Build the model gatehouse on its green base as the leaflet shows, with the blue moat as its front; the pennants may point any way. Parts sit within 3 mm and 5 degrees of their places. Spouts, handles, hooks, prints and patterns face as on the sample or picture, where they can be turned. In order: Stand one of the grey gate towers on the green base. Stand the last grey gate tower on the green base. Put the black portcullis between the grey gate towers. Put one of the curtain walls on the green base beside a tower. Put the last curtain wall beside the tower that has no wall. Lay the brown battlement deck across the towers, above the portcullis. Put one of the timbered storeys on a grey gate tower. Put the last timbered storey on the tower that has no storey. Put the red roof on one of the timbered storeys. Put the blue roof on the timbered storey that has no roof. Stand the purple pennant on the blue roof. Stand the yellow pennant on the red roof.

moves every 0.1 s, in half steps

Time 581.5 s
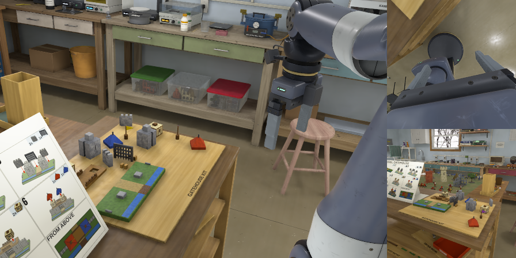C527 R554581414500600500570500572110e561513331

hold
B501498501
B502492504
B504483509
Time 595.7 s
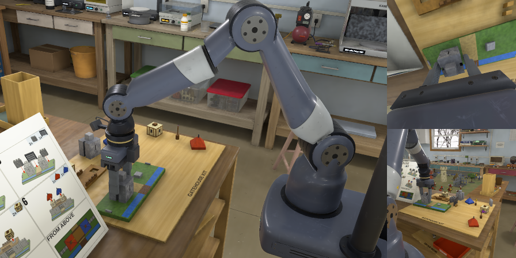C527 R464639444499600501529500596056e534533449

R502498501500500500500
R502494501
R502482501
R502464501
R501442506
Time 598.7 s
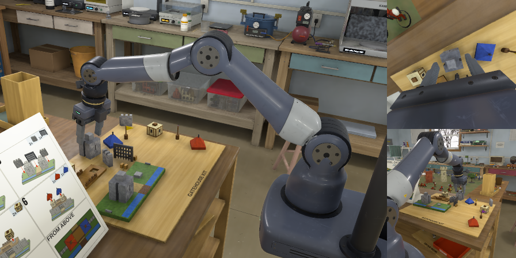C527 R428637499482598511551500586065e517556473

R502524501500502500493
R502514501
R503508499500500500493
hold
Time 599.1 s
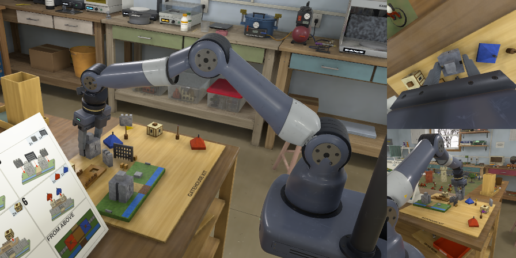C527 R428641499482598511551500586051e516557473

R503498499500500500493
R502498501
R502498501499500502493
hold
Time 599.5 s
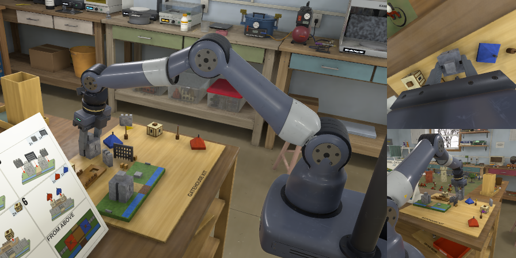C527 R428641499482598511551500586047e516557473

hold
R502482501500500500504
R503462499
R509438494500498500500
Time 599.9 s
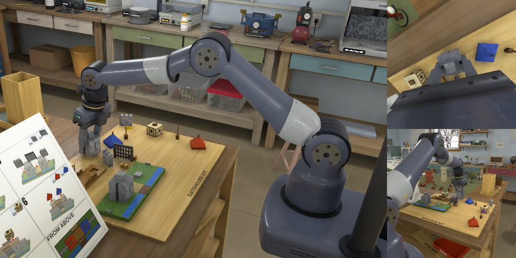C527 R428638499482598510551500586047e517556473

R521426485500496500500
R542424470500494500500
R561436456500490500500
R577456445500488500500
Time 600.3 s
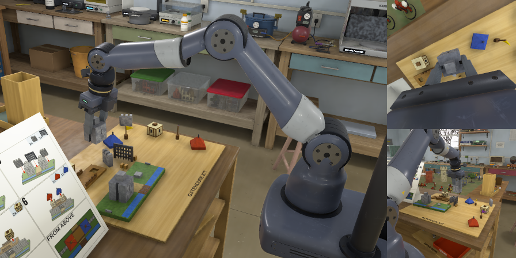C527 R436624493481598510547500588047e526543469

R586478438500486500500
R589500438500486500500
R589514438500486500500
R586526438501486498500
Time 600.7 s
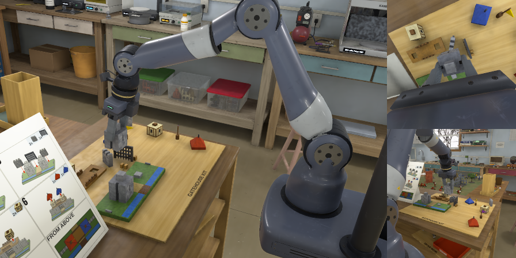C527 R455623480480598508537500593047e541528462

R582534441499488497500
R566534454498490499500
R549532467500492500500
R529526480500496500500
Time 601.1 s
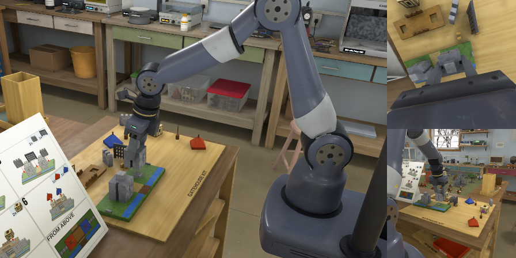C527 R468630470480598507531500595047e548523458

R515516491
R507508497
hold
hold
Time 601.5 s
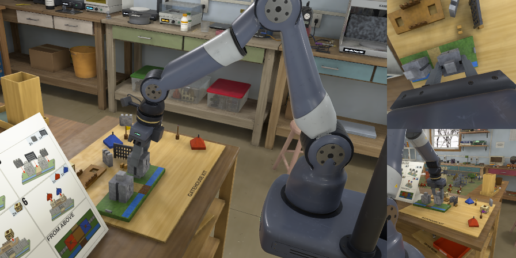C527 R471634468480598506530500596047e548524458

hold
R502502501
R500508500499498502500
R500510500
R502510501
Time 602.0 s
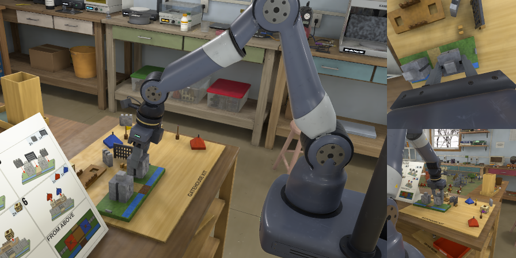C527 R471635468479598506529500596047e547524458

R502508501
R502506501
R502508501
R502508501
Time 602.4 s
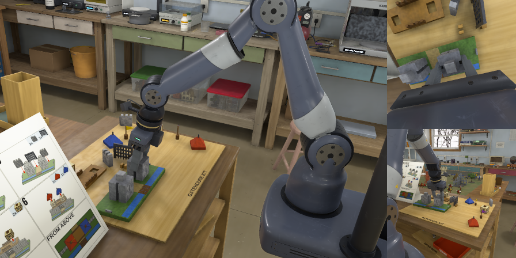C527 R471638468479598506529500596047e546525458

hold
hold
R502498501500500500510
R502498501500500500509
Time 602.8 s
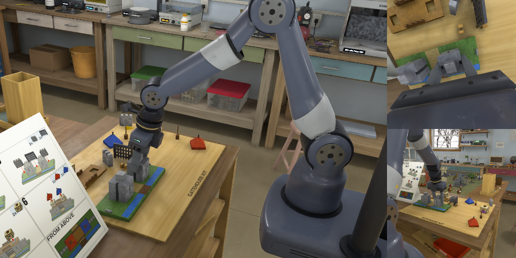C527 R471638468480598506529500596047e545525458

hold
hold
R502498501
R502486501
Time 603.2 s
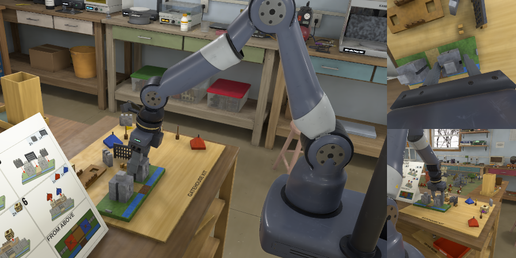C527 R471638468480598506529500596056e545525458

R502470501
R502450501
R500438504
R486444529499500494500
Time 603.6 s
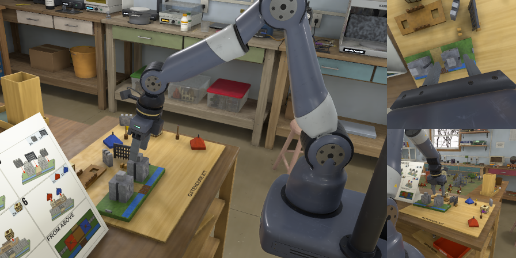C527 R470627469480598506529500596056e550522458

R470458555497498486493
R461484570496498483500
R458506575496496483493
R457524577495496482493
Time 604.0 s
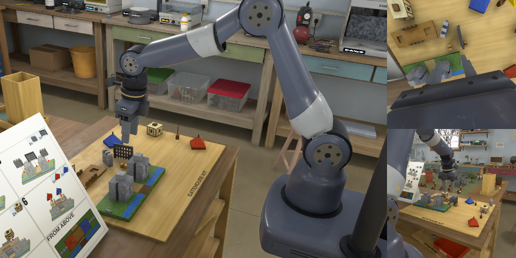C527 R461625484492600503527500596042e541528464

R462534568495498485493
R471540553496498491493
R484540533499498494493
R493532515499500497493
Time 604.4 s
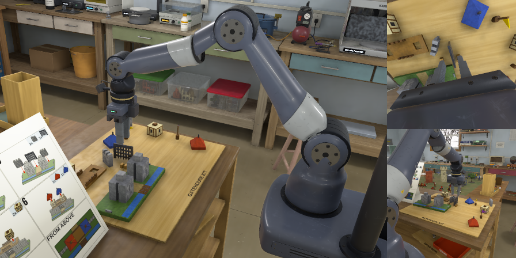C527 R456633494500600500525500597028e530539472

R499520506500500500493
R501508503500500500495
hold
hold
R503498499
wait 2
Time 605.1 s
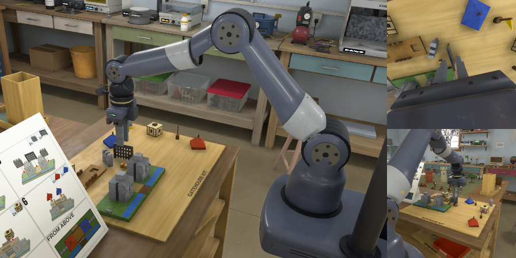C527 R455635494500600500525500597023e528541473

hold
R501498498
hold
R503498499
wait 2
R504512500502502501500
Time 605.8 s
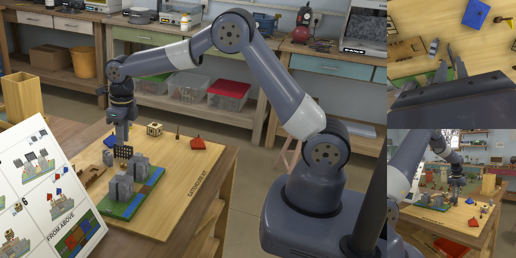C527 R455635494500600500525500597023e528541472

R504524500
R503528499
R503524499499502502493
R503516499
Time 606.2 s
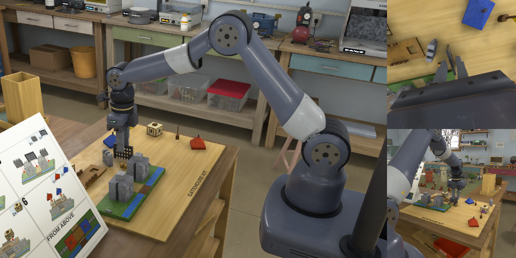C527 R455640494500600501526500596023e527543473

R502508501500500500500
R502502501
hold
R503498499500500500493
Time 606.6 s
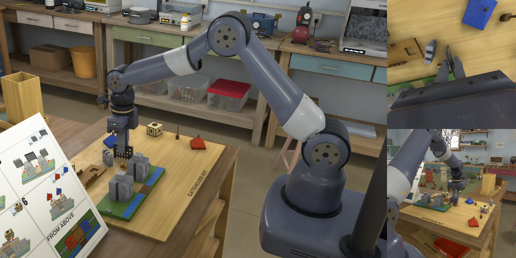C527 R455642494500600500527500596016e526543473

R503498499500500500494
R502498501500500500495
hold
R502498501500500500497
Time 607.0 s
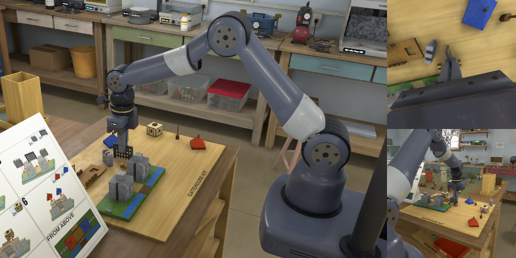C527 R455642494500600500527500596005e526543473

R503498499
hold
R503498499500500500504
hold
R502496501
R502482501
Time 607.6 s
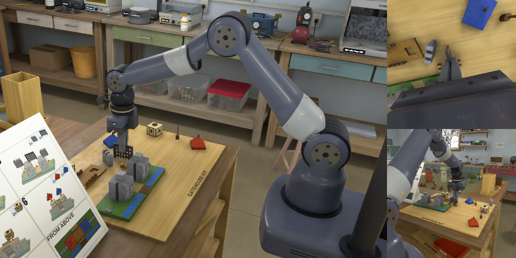C527 R455642494500600500527500596004e526543473

R503464499499498502500
R504444493499492502500
R507432485500484500500
R508436476501474498500
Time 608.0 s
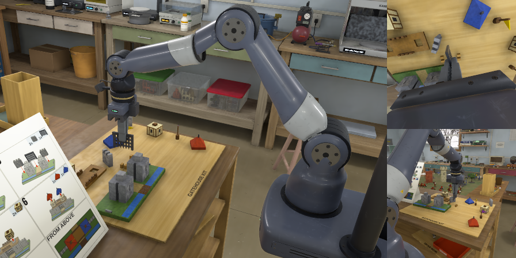C527 R456629492500600500518500598004e530539471

R509446470500468500500
R510458469498464499500
R513464468498462499500
R510472469500464500500
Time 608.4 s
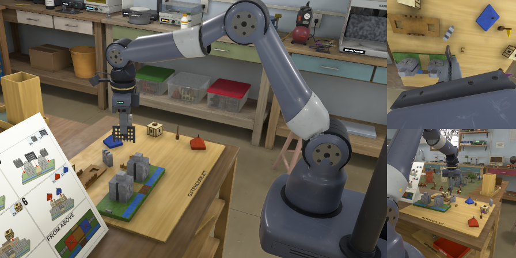C527 R458622486500600500494500600004e534534467

R510476469500464500500
R512482470500464500500
R513484468500464500500
R511484467500462500500
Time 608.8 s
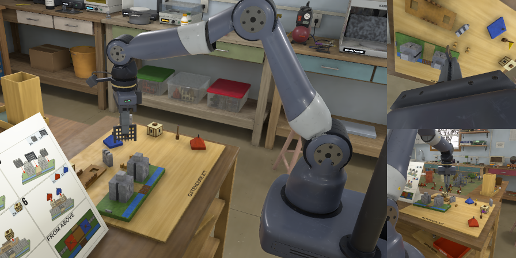C527 R460618479500600500467500594004e538531464

R512488470500462500500
R513490468500462500500
R512490470500464500500
R510494469498464499500
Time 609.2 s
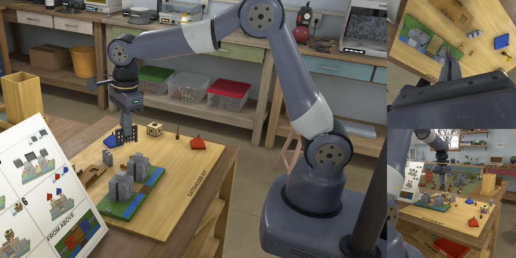C527 R463615471500600500439500579004e541528461

R510494469498464499500
R513496468499464502500
R513498468499462502500
R512500470500462500500
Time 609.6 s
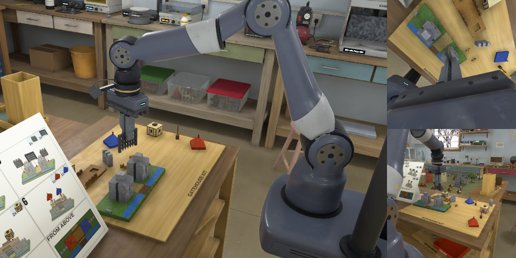C527 R465615464500600500419500559004e543527458

R510502469500464500500
R510508469500464500500
R511512471500466500500
R510518476500472500500
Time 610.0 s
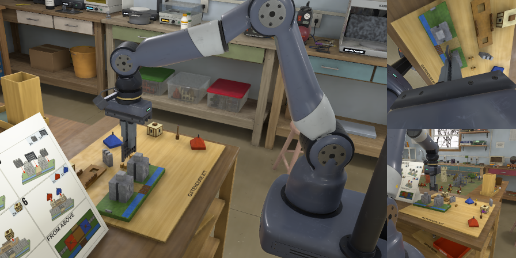C527 R467617458500600500407500536004e544526455

R508524484500480500500
R505526492500488500500
R504520498
R502510501
